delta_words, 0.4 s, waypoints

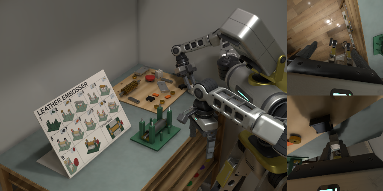R 254 1003 1772, 34 80 -50, 83 0 56, 26. L 184 781 993, 0 100 0, -32 0 95, 110. Base. Camera 1045, 0 51 86, 100 1 0

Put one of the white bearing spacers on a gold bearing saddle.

R left 36 up 39 away 5 tipaway 14 ccw 3 tipleft 10 close 26 L right 0 B500500500
